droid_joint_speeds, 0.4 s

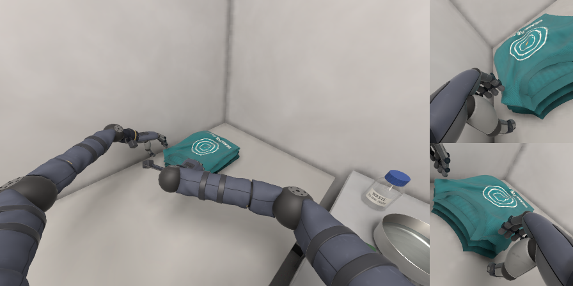R joints 69 -11 -86 76 18 -91 102, 561 182 912, 26 13 -96, 94 -25 22, 57, tips 15 11 125, 21 83 125, 4 83 126, -13 84 122, -28 86 109. L joints 68 48 -66 50 113 -48 -51, 712 375 913, 19 -17 -97, -80 55 -26, 57, tips 15 -11 125, 21 -83 126, 3 -83 126, -12 -83 122, -27 -86 109. Torso joints 679. Base. Head 8 36. Camera 137 13 1406, 80 11 -59, 14 -99 0

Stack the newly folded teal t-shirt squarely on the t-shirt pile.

[0.35, 0.11, -0.03, 0.16, 0.56, 0.09, -0.19, 0.36, 0.000, -0.003, 0.000, 0.000, 0.000, 0.000, 0.000, 0.003, 0.000, 0.001, 0.003, 0.000, 0.000, 0.002, 0.000, 0.19, 0.23, -0.17, 0.40, -0.25, -0.05, 0.56, 0.36, -0.001, 0.004, 0.000, 0.000, -0.003, 0.000, 0.002, -0.003, 0.000, 0.000, 0.000, 0.000, 0.000, -0.003, 0.000, 0.000, 0.000, 0.000, 0.000, 0.00, 0.00]
